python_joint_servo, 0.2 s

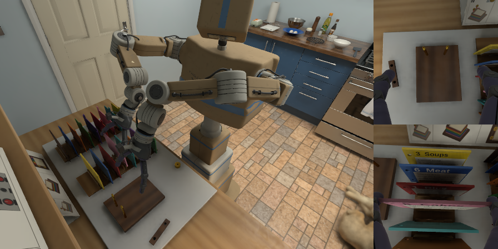R joints 107 12 -110 95 -67 -23 -98, 539 -129 153, 62 0 -79, 0 -100 0, 126, tips 0 -85 140, 0 84 140. L joints 114 -4 -119 61 -61 9 -111, 587 84 199, 48 -1 -87, 0 -100 1, 126, tips 0 72 146, 0 -71 147. Torso joints 554. Base. Camera 743 479 786, -55 -50 -67, -70 72 4
right.servo_j([1.869, 0.208, -1.922, 1.662, -1.170, -0.409, -1.703])
right.gripper.move(0.126)
right.move_thumb(0.000, -0.085, 0.140)
right.move_index(0.000, 0.084, 0.140)
left.servo_j([1.997, -0.078, -2.085, 1.064, -1.064, 0.157, -1.931])
left.gripper.move(0.126)
left.move_thumb(0.000, 0.072, 0.146)
left.move_index(0.000, -0.071, 0.147)
torso.move(0.554)
base.move(0.000, 0.000, 0.000)

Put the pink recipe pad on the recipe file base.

right.servo_j([1.961, 0.215, -1.865, 1.663, -1.241, -0.311, -1.701])
right.move_thumb(0.000, -0.078, 0.143)
right.move_index(0.000, 0.073, 0.145)
left.servo_j([2.020, -0.006, -2.018, 1.190, -1.047, 0.087, -1.844])
left.move_thumb(0.000, 0.071, 0.146)
